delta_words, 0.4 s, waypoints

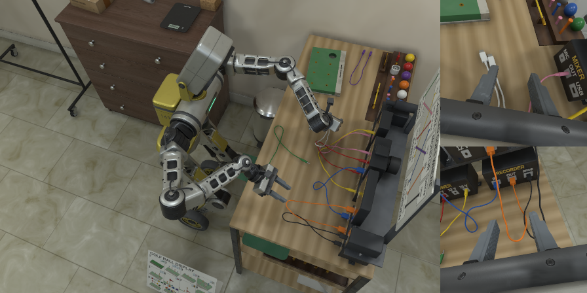R 148 1287 594, 75 57 -32, -39 0 -92, 45. L 403 1342 972, 51 64 57, 75 -1 -66, 45. Base. Camera 2292, -6 84 53, 100 7 0

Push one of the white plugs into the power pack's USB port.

R right 0 tipaway 0 L right 7 down 38 away 65 tipnear 1 ccw 24 tipleft 1
